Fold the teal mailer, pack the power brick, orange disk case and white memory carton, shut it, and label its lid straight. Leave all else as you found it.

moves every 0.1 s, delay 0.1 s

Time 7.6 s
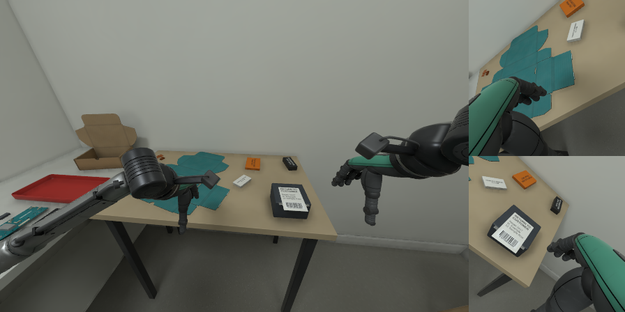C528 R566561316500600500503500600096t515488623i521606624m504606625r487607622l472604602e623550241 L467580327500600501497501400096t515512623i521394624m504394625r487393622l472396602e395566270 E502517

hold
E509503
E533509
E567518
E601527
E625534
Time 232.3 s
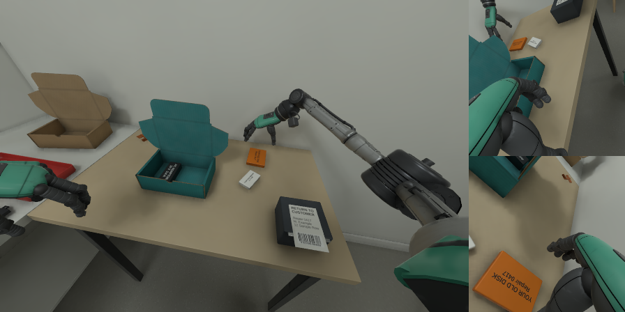C539 R532587389503599516402499521096t515488623i521606624m504607625r487607622l472604602e587551304 L420569288499600501415500448070t515495624i524411625m507411625r490460566l478461560e376541200 E479529

hold
hold
hold
hold
hold
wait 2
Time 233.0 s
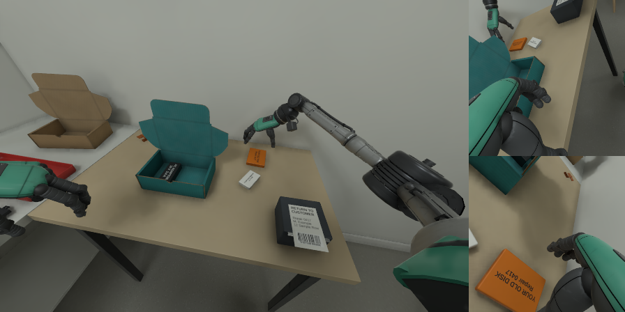C539 R532589389503599517402499522096t515488623i521606624m504607625r487607622l472604602e588551303 L420569288499600501415500448070t515495624i524411625m507411625r490460566l478461560e376541200 E479529

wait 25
R500510500
R500522500
R500530500499501500500
R500530500
R500525499
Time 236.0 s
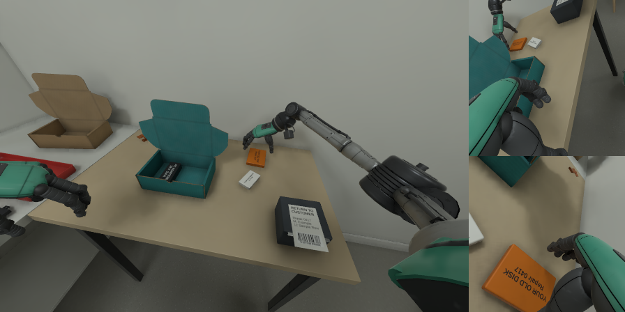C539 R532598389503599516403499523096t515488623i521606624m504607625r487607622l472604602e587554303 L420569288499600501415500448070t515495624i524411625m507411625r490460566l478461560e376541200 E479529

R501518499
R500512499
R500508500
R500504500
hold
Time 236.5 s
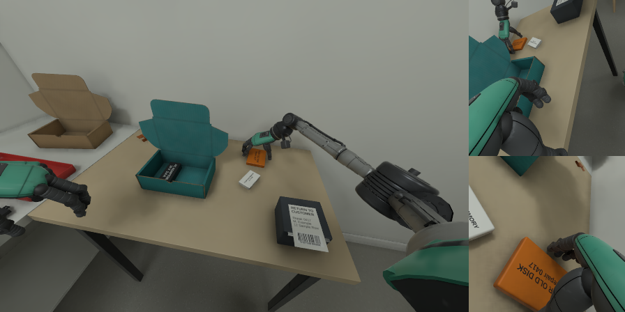C539 R532606389503599516403499523096t515488623i521606624m504607625r487607622l472604602e586557302 L420569288499600501415500448070t515495624i524411625m507411625r490460566l478461560e376541200 E479529

hold
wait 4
Rt500510502i500496502m500495500r500495500l500497502
Rt500516502i500490502m500490500r500490500l501493504
Rt500516501i500488501m500488500r500489500l501491505
Rt500505500i500492500m500488500r500489500l501491504
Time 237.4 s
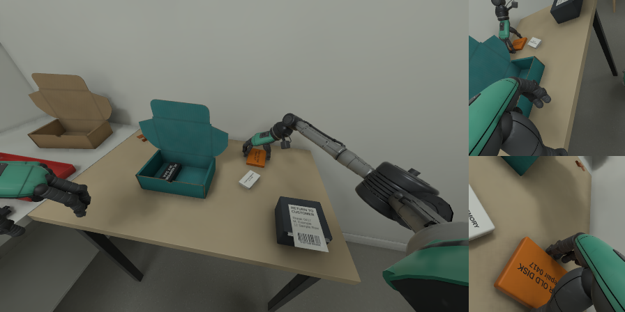C539 R532606389503599516403499523084t515499625i521598627m504600625r487600622l472600605e586557302 L420569288499600501415500448070t515495624i524411625m507411625r490460566l478461560e376541200 E479529

R500500500i500500499m501500500r500498500l500498501
Rt500505501i500505500m500502500
Rt500513501i500503501m500502500r500502500
Rt500515501i500498501m500498500
Rr500498500
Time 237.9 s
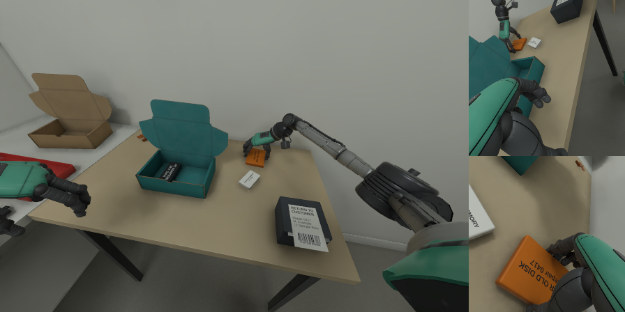C539 R532606389503599516403499523078t515505625i521600626m504597625r487597622l472596607e586557302 L420569288499600501415500448070t515495624i524411625m507411625r490460566l478461560e376541200 E479529

Rt500511500i500494501m500495500l500499500
Rm500494500r500497500
hold
Ri500496501r500496500
R500495500t500512499
R500482500
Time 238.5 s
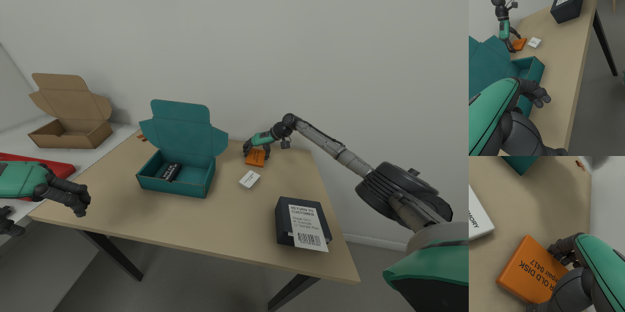C539 R532606389503599516403499523076t516506625i521598626m504596625r487596621l472595607e586557302 L420569288499600501415500448070t515495624i524411625m507411625r490460566l478461560e376541200 E479529

R500465500
R500451499
R499446495e507481502
R495449484e513482498
R491459471500499500500e519487491
